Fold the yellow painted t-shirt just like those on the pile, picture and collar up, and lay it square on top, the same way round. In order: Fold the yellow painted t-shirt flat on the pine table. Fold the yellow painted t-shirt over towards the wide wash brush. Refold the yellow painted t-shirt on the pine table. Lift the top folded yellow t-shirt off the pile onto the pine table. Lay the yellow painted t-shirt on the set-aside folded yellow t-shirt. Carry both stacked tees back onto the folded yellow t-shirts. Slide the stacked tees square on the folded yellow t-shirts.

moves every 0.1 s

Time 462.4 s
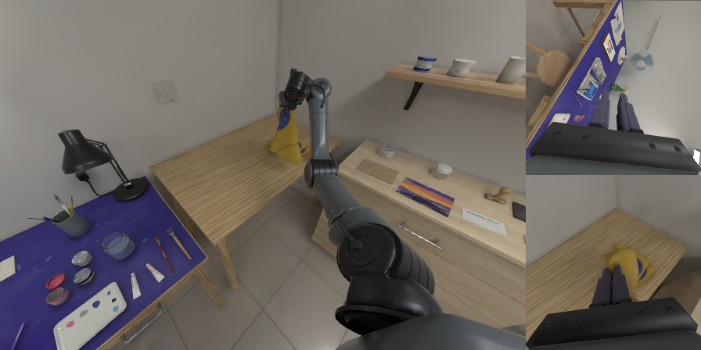C543 R530580457497564577599491511007e547598358 L378597184409541510459409505018e462645136 E428542

hold
hold
hold
hold
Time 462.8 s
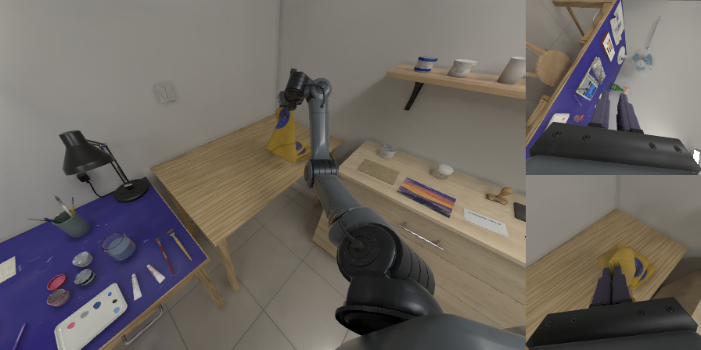C543 R529580457497564577599491511007e548598357 L377597184409541510460409504018e463645135 E428542

hold
hold
hold
hold
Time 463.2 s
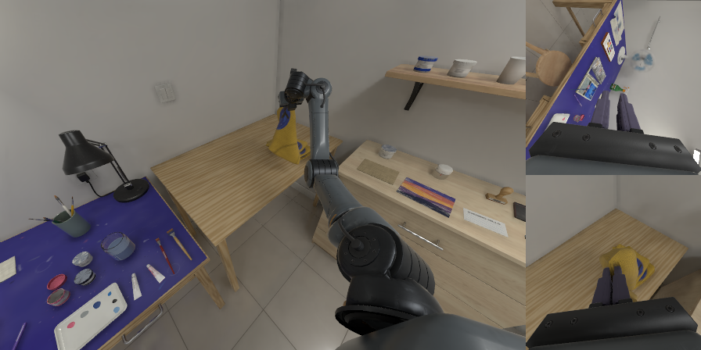C543 R529580457497564577599491511007e548598358 L377597184409541510460409505018e463645136 E428542

hold
R498501500500498500500
R495501499500497500500
R493501499500496500500e494505499
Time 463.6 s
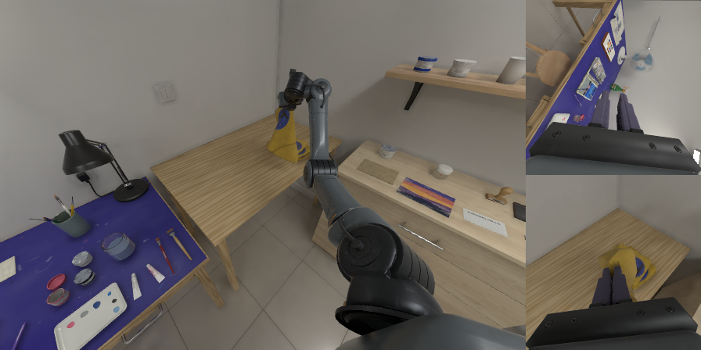C543 R528581457495564577599491514007e547599358 L377597184409541510459409504018e463645136 E428542

R493502499500495500500e492506498
R493502499500495500500e494504499
R493502499500495500500
R492502499500495500500
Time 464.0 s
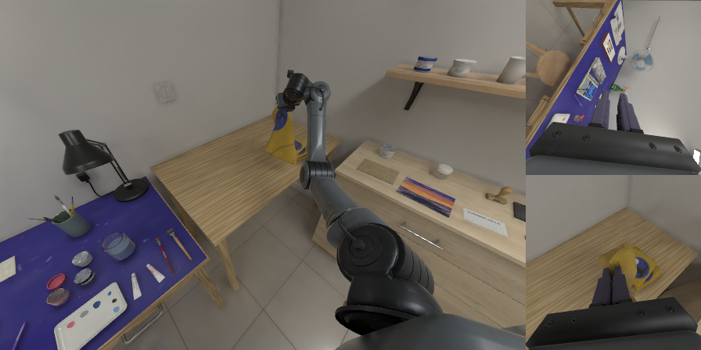C543 R525582456489564576597491521007e544600357 L377597184409541510459409505018e463645136 E428542

R492502499500494500500e493503499
R492502499500494500500e491505498
R491503499500494500500
R491503499500494500500
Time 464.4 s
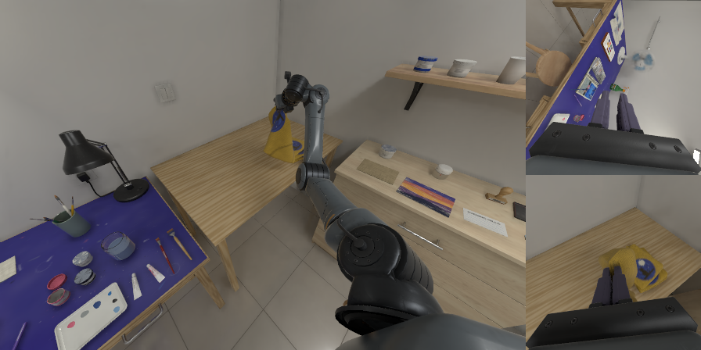C543 R522583456483564575595491529007e541601357 L377597184409541510460409505018e463645136 E428542

R491503499500493500500e492502499
R492503499500493500500e490503498
R492503499500494500500e491502498
R491503498500494500500
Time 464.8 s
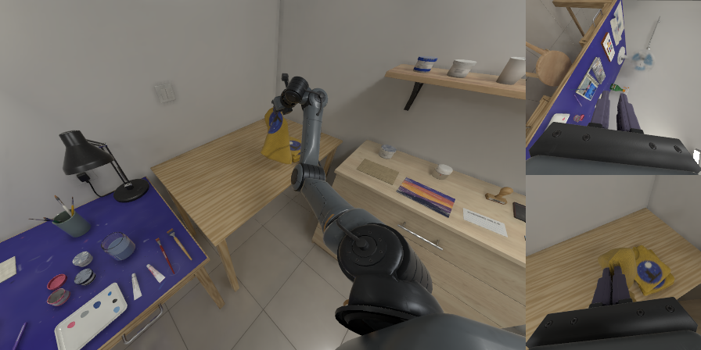C543 R517585455475564573591491539007e537602356 L377598184409541510460409505018e463645136 E428542

R492503499500493500500
R493503499500493500500
R493504499500494500500e493500499
R492504499500494500500e491502498
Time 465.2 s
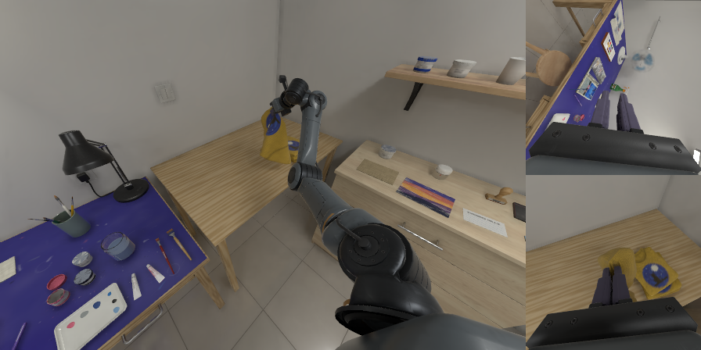C543 R514586455469564570588491547007e535602356 L377598184409541510459409504018e463645135 E428542

R492504498500494500500
R494503499500495500500
R494503499500495500500
R494504499500494500500
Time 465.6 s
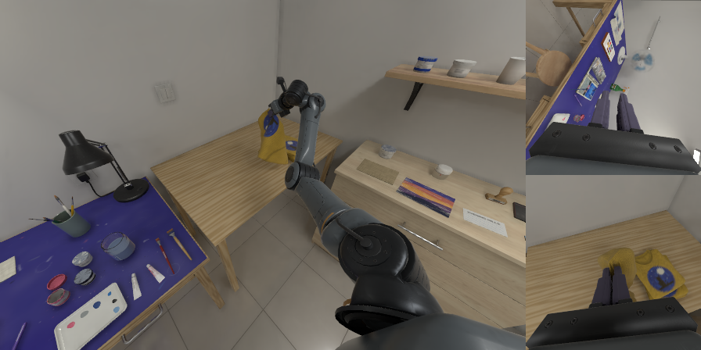C543 R511588454462564567583491555007e532601356 L377598184409541510459409505018e463645135 E428542

R494504499500494500500
R495503499500495500500
R495503499500495500500
R495504499500495500500
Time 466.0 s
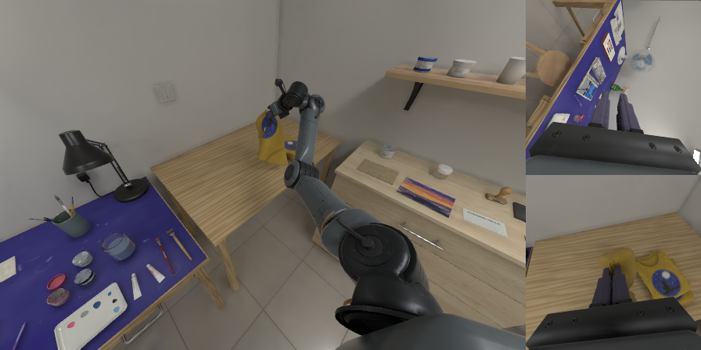C543 R508590454457564564578491562007e532600356 L377598184409541510460409505018e463645136 E428542

R496503499500496500500
R496502499500496500500e496498500
R496503500500496500500e494499499
R496503499500496500500e494499499
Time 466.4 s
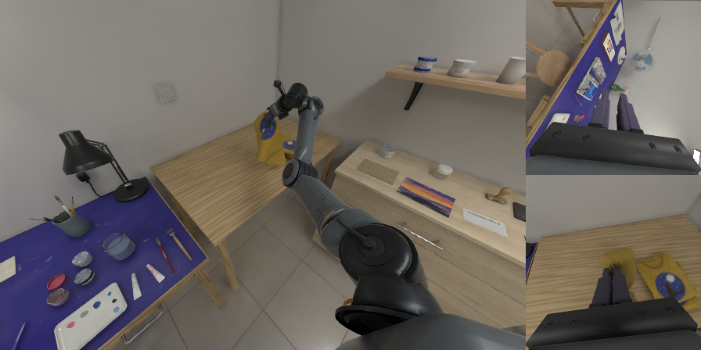C543 R507591454453564561575491566007e530599356 L377597184409541510459409504018e463645136 E428542

R497502499500497500500e495499499
R498501500500498500500
hold
hold
